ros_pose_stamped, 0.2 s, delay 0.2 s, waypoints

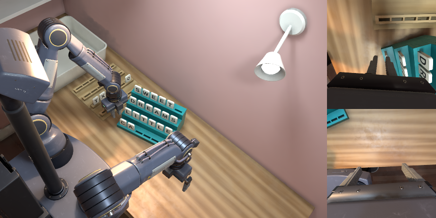R 260 -321 281, 0 0 -100, 0 -100 0, 110. L 389 118 115, 0 0 -100, 99 -15 1, 21. Base. Camera -168 -573 1342, 48 36 -80, 66 -75 6
right_pose: {position: {x: 0.2605, y: -0.3207, z: 0.2814}, orientation: {x: -1.000, y: 0.000, z: 0.001, w: 0.001}}
right_gripper: {position: 0.1100}
left_pose: {position: {x: 0.3890, y: 0.1182, z: 0.1148}, orientation: {x: 0.758, y: 0.652, z: 0.001, w: 0.003}}
left_gripper: {position: 0.0211}
base: {forward: 0.0000, left: 0.0000, turn_left: 0.000}

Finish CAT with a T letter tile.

right_pose: {position: {x: 0.2608, y: -0.3203, z: 0.2815}, orientation: {x: -1.000, y: 0.000, z: 0.000, w: 0.000}}
left_pose: {position: {x: 0.3809, y: 0.1633, z: 0.1161}, orientation: {x: 0.886, y: 0.463, z: -0.001, w: -0.002}}
base: {forward: 0.0002, left: -0.0003, turn_left: -0.001}
